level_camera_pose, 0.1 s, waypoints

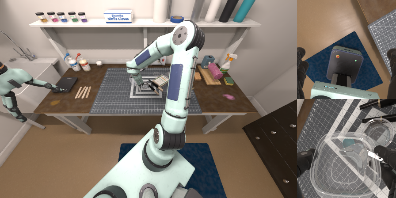R -103 605 705, -3 82 57, 50 50 -70, 105, tips 0 -67 177, 15 63 178, -15 58 178. L -519 389 281, 0 100 0, 45 0 89, 152, tips 0 92 177, 15 -91 178, -15 -91 178. Camera 1507, 0 79 61, 100 0 0
R474651426497582557550550430105t500500500i500500500m500500500 L370597320500600500545500589152t500500500i500500500m500500500

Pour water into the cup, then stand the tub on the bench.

R474652426503582558553547430090t500524499i500479500m500483499
